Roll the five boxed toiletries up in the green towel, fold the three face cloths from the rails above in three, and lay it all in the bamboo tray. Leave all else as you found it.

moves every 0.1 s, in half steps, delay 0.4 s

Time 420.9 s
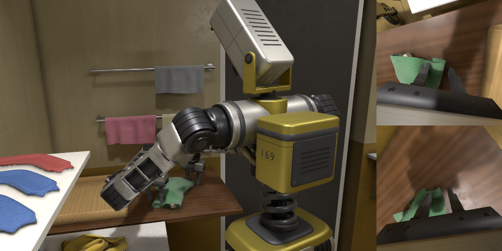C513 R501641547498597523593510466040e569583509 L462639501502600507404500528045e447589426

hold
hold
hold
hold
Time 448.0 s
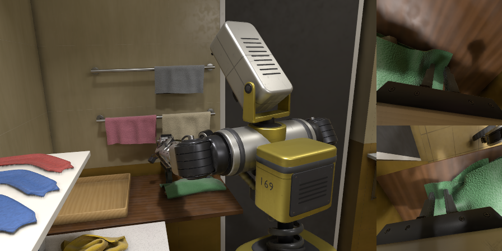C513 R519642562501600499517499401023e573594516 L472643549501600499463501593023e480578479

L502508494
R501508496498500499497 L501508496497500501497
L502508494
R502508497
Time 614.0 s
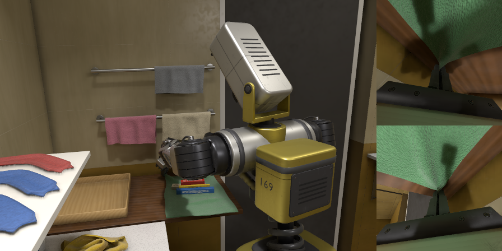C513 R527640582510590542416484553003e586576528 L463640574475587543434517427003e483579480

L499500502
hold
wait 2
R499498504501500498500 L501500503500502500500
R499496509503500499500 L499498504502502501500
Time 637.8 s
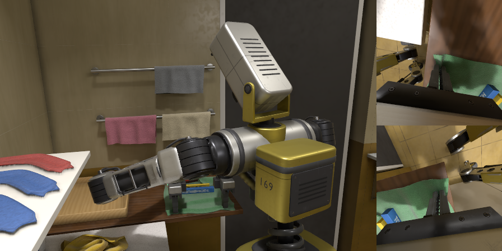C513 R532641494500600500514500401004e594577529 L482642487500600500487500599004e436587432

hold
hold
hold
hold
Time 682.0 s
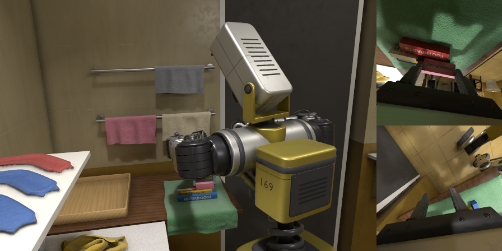C513 R552626537500600500486500401051e624565528 L513632521507584447599500515078e488574482

hold
hold
L499500502500500500500
hold
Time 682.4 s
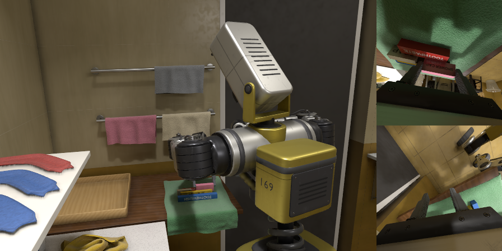C513 R552625537500600500486500401051e624565528 L513633521507584447599501515078e490575482

L500502500
hold
hold
hold
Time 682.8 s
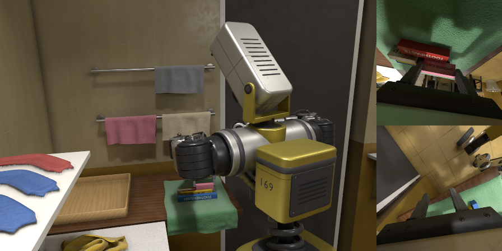C513 R552626537500600500486500401051e624565528 L513633521507584446599501515078e490575482

L500500500
hold
hold
hold
L500502500500500500510
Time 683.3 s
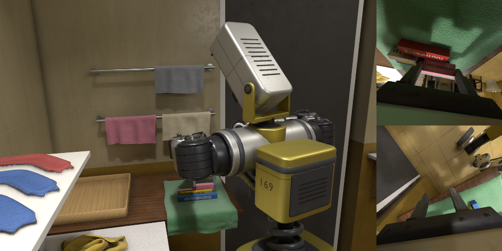C513 R552626537500600500486500401051e624565528 L513633521507584446599501515078e490575482

L500502500500500500507
hold
hold
hold
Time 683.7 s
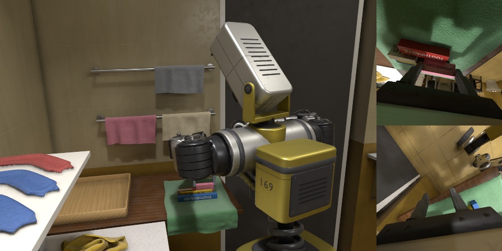C513 R552626537500600500486500401051e624565528 L513633521507584446599501514078e490575482

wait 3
L500506500506500502500
L498510499512500501500
L499506497519500501500
L499500497523500501503
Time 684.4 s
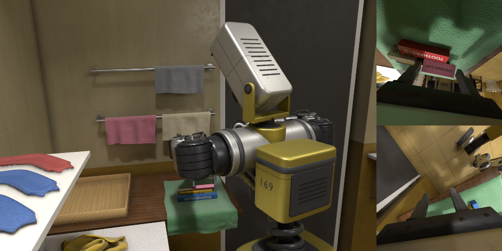C513 R552626537500600500486500401051e624565528 L513633521507584446599501514085e490575482

L501498498527500504500
L501500498528500505500
L501500496529500503500
L501500496529500503500
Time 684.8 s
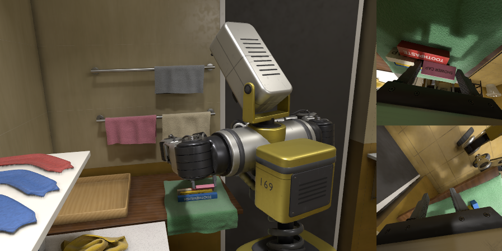C513 R552626537500600500486499401051e624565528 L513634521506589455599500514085e483576481

L499500497529500503500
L501502498529500503500
L499502497528500505500e466490482
L501502496528500505500
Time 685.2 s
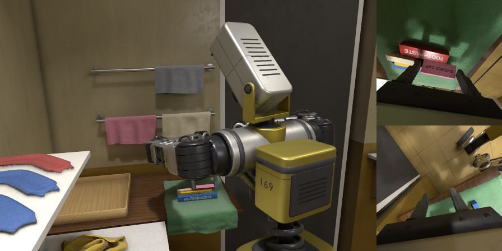C513 R552626537500600500486499401051e624565528 L513634520503598478599500514088e468575475

L501502498527500504500
L501502498523500501500
L501502498516502501500
L501500498511502502500
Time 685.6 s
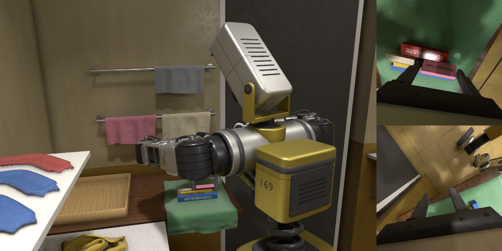C513 R552626537500600499486499401051e624565528 L513635520500600497599500514088e462574472

L500500500506500502500
hold
hold
hold
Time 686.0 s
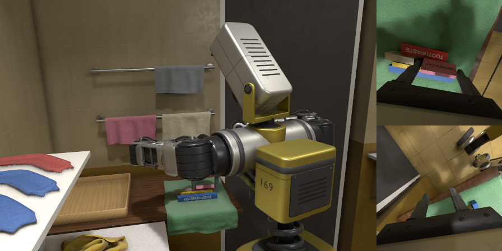C513 R552626537500600500486499401051e624565528 L514635519499599512599499513088e457574469

hold
hold
L500504500500500500495
hold
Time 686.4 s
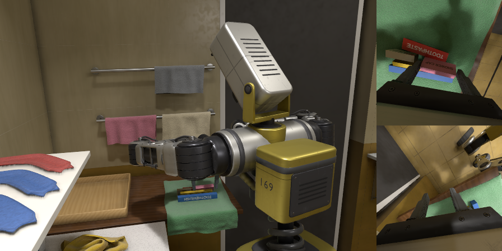C513 R552626537500600500486500401051e624565528 L514634519498599514599500514088e457574468

L500502500499500497495
hold
L500504500498500499495
hold
L499504497500500500495
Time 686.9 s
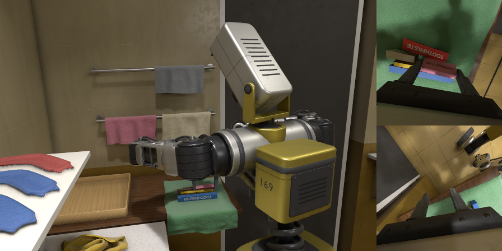C513 R552626537500600500486500401051e624565528 L513635519498599514599500514083e457574469

hold
L498504499498500499504
L500504500498500499500
hold
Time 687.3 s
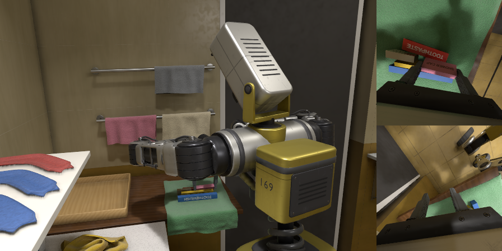C513 R552626537500600500486500401051e624565528 L514634519498599514599500514079e457574469

hold
L498500499499498502500
L497498498498496506500
L498496499497496508500
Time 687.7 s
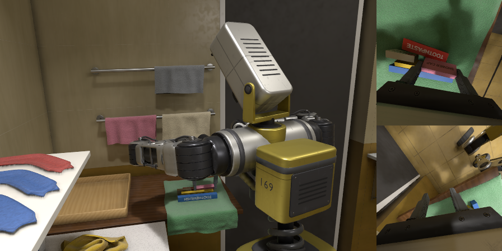C513 R552626537500600500486500401051e624565528 L514634519498599514599500514079e457574468

L498494499493498507500
L501496498486498503500
L500498500481500499500
L499498502482500498500
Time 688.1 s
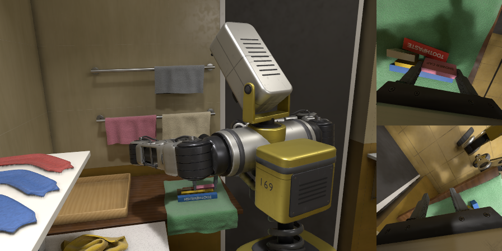C513 R552626537500600500486500401051e624565528 L513634519496599513599502515079e458573469

L499498502482500498500
L501498503481500497500
L501500503479500498500
L501500503479500498500
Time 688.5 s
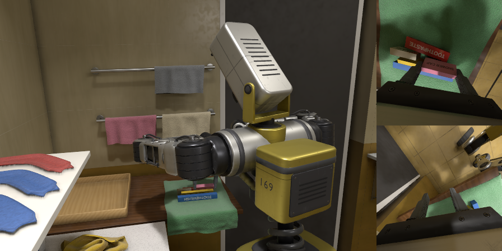C513 R552626537500600500486500401051e624565528 L513634519493600504599506516079e461573471

L502500501481500497500
L499500502482500498500
L499502502482500498500
L500502500481500497500
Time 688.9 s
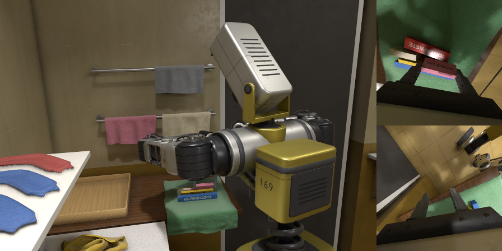C513 R552626537500600500486500401051e624565528 L513633519495599488599506515079e466573475

L500504500481500497500
L500504500484500499500
L500506500490500500500
L499510502496500499500
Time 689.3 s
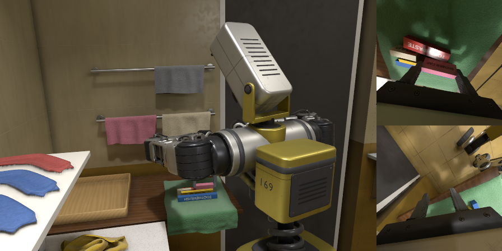C513 R552626537500600500486500401051e624565528 L513633520497597476599506514079e470573476

L499512502497500501500
hold
L498510499500500500500
hold
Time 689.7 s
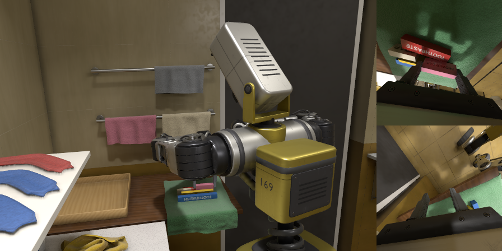C513 R552625537500600500486500401051e624565528 L513634520499594465599507514079e475574479

hold
L497504501
L497500501
L498498499
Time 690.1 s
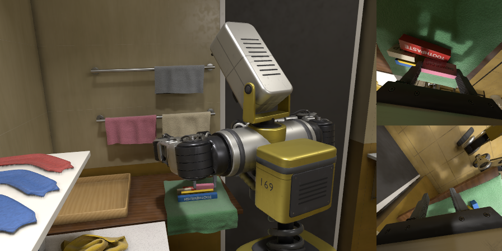C513 R553626537500600500486500401051e624565528 L513634520499593464599506513078e477575479

L499498497
L499498497
L499500497
hold
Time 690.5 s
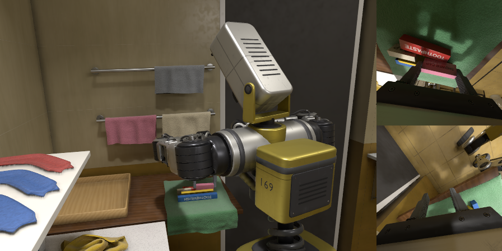C513 R552626537500600500486500401051e624565528 L513634520499593464599506513078e476575479

L501504498
L500506500
L500506500
L500506500
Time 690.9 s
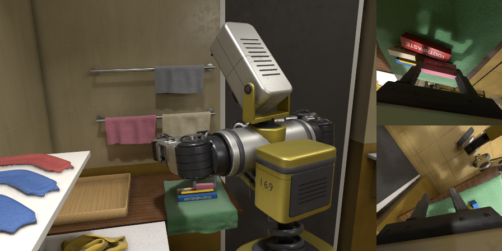C513 R552626537500600500486499401051e624565528 L513634519499593464599506513078e475575478

L500506500
hold
hold
hold
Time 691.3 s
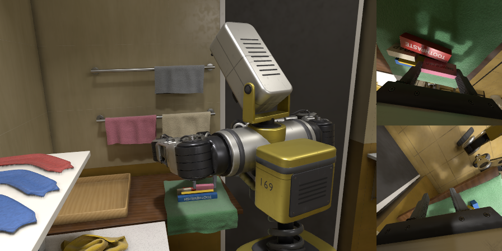C513 R552626537500600500486500401051e624565528 L513634519499593464599506513078e475575478

hold
L500500500500500500510
L500500500500500500507
hold
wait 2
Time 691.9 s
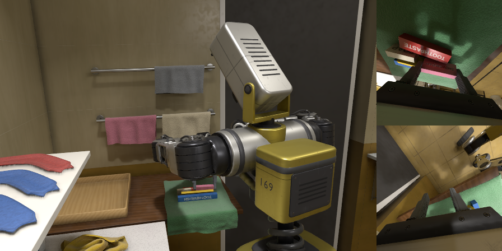C513 R552626537500600500486500401051e624565528 L513635519499593464599506513078e476575478

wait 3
L500494500
L500486500
R500498500 L500476500
R500498500501502498500 L500472500
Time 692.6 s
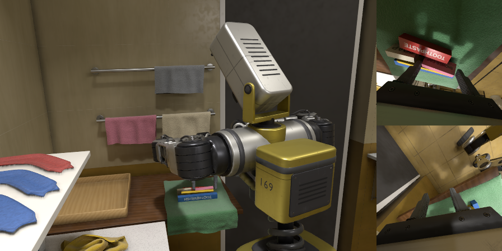C513 R552626537500600500486500401051e624565528 L513635519499593464599506513085e476575478

R500496500501506498500 L500476500502492501500
R500498500500510500500 L499482502505482503497
R499498502499514502500 L498486503508474506500e480486494
R499500502500516500500 L495486504512468508500
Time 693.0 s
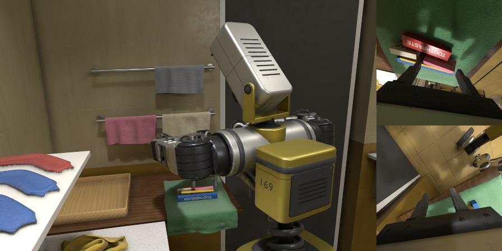C513 R552625537500600500486500401051e624565528 L513631519499593464599506513085e475573478

R499500504500518500500 L492488504513466506500
R498500506500520500500 L489490505513466506500
R497498508500520500500 L487492505512466508500
R496498507500518500500 L487490505512466508497
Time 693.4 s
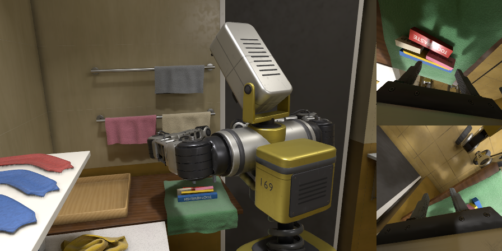C513 R552625537500600500478500402051e624565528 L513628520501595468596508528082e472572478

R496498507500518500500 L484490506513466506500
R494500508500518500500 L481492507514466507500
R496500509500520500500 L480494508513466509500
R496500509500520500503 L479494510512466508500
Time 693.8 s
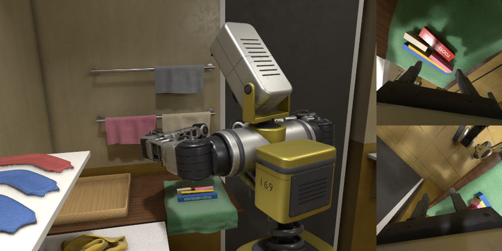C513 R552625539500600500464500407051e623565528 L510626521502597478585510552081e467570475

R495500511501518498500 L479494510512466508500
R495500511501518498500 L476494508512466508497e478488485
R495498511500518500500 L477494506513466506497
R495498511500520500500 L477496509513466506500
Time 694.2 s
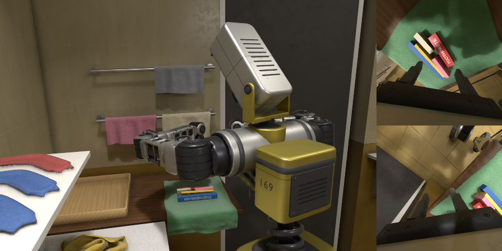C513 R551624540500600500451500413051e622566529 L506624522501599488568508573079e461569472

R493500510500520500500 L477496509512466508500
R493500510502518501500 L477496509513466509500
R495500511502518501500 L480498508513466509500
R495500511500518500500 L479498510513466506497
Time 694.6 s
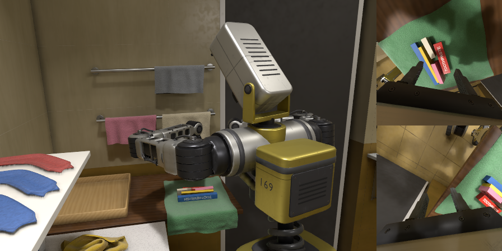C513 R550624543501600500438500421054e620566529 L501622524497600498544503590076e457567469

R495500511501520498500 L479500510509464504500
R493500510503520499500 L480500508509464501500
R493500510506518499500e492494502 L483500508509464501500
R495500511506520499500e492494502 L483500510507464500500
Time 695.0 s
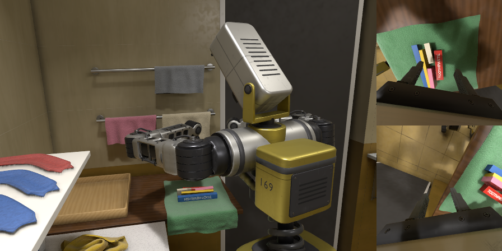C513 R549624545500600500429500430054e619566530 L497622526492599506523497597073e455567468

R494502513507520497500e489496502 L482502512507464497500
R494504513507520497500e489500502 L481502514507464497497
R492500512506520499500e489500502 L479502513508464498500
R492500512506520499500e489500502 L481502514508464498500
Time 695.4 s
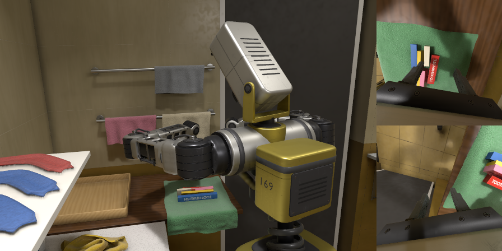C513 R547624547501600503420503440054e617566530 L493622528488599510497490599073e454567467

R492502512506520499500e486498503 L480502515507464497500
R493502510506518499500 L482502517507466497500
R496502507504510498500 L489502509504478498500
hold
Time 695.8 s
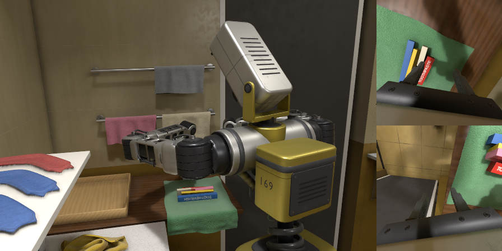C513 R546625550504600507411506455054e614565531 L488622531487598512467484593070e453568466

hold
hold
hold
R497502505503508499500 L491500506504484501500
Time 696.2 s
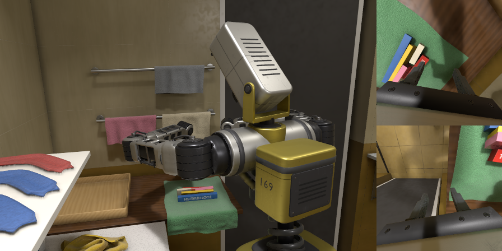C513 R545625552506599509407509463054e612565531 L486623533486598512451482586070e453569466

R493502510506516499500 L483502515506470499497
R490504510506520499500 L480504518507464497500e506498506
R490504510506520499500 L483504518508464498500
R492504512506520499500 L483502515508462498500
R492502512506520499500 L484504516507462497500
